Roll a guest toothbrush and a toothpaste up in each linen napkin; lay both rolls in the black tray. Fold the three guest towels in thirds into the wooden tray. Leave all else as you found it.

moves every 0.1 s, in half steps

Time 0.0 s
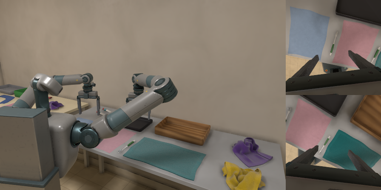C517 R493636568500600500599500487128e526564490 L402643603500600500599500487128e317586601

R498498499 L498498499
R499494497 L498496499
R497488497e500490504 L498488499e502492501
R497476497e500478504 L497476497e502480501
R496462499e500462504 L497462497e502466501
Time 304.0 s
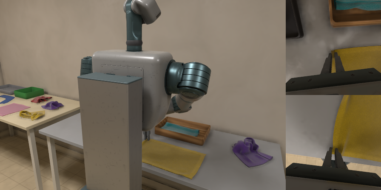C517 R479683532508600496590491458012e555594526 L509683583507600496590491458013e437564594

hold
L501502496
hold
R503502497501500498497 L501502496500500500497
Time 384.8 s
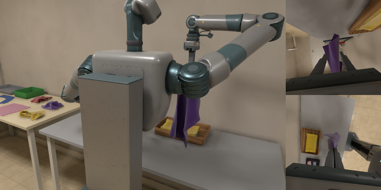C517 R566553531500600500453499412005e632492478 L518635559587521454547500588055e384592565

hold
hold
hold
hold
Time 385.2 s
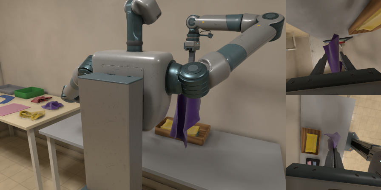C517 R566553531500600500453499412005e632492478 L518635559587521454547500588055e384592565

hold
hold
hold
hold
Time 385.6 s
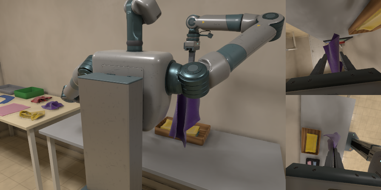C517 R566553531500600500453499412005e632492478 L518635559587521454547500588055e384592565

hold
hold
hold
hold
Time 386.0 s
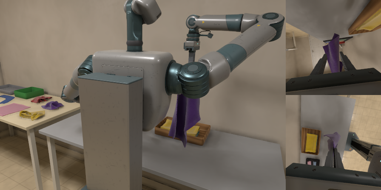C517 R566553531500600500453499412005e632492478 L518635559587521454547500588055e384592565

hold
hold
hold
hold
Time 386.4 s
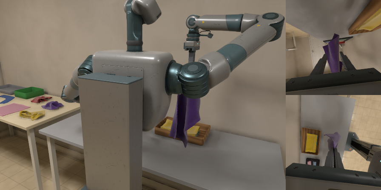C517 R566553531500600500453499412005e632492478 L518635559587521454547500588055e384592565

hold
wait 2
L501498496
R501498498500504500500 L503500497
R501498498500508500500 L504500495500498500500
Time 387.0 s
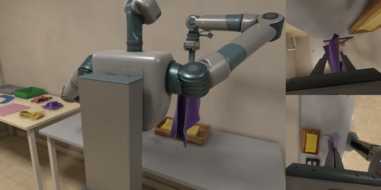C517 R566553531500600499453499412005e632492478 L518635559587521454547500588055e384592565

R501498496500514500500 L506500496
R500498496500518500500 L507500494500496500500
R500498496500524500500 L509500493500494500500
R500498496500528500500 L510500491500494500500
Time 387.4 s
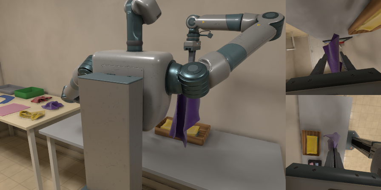C517 R566553531500600499445499416005e631491477 L520635559587521456545500589055e384593564

R501498496500532500500 L513502490500494500500
R501498498500536500500 L513502490500492500500
R501498498500540500500e494484493 L514502491500492500500
R499498497502544501500 L515502489500492500500
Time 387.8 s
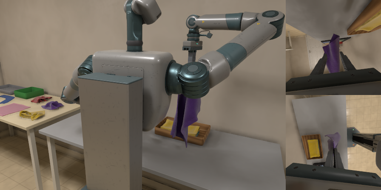C517 R566553531499600499430499428004e631490477 L521636558589521460541500591055e384594563

R500498496502546501500 L517500490500492500500
R500498496500548500500 L517502490500490500500
R501498496500548500500 L517502490500490500500
R501498498500548500500 L518502488500490500500
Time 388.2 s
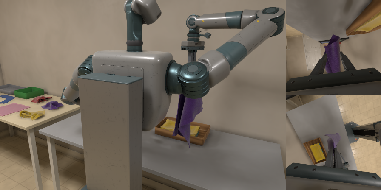C517 R566553531499600499414499449004e630487475 L524636556591521464537500593055e384595563

R499498497500550500500 L518502488500490500500
R499500497500550500500 L518502488500490500500
R500498496501550498500e490480492 L518502488501490498500
R501498498501548498500 L517502490503490499500
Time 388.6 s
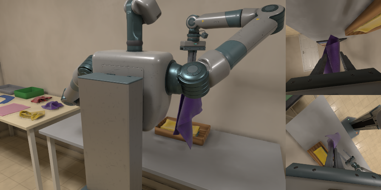C517 R566553531499600500403499474004e629485474 L527637555593521469532500595055e385597562

R501498496500548500500 L515504489502490501500
R499498497500546500500 L515502489500490500500
R499498497502544501500 L515502489500492500500
R499498497502540501500 L514502491500492500500
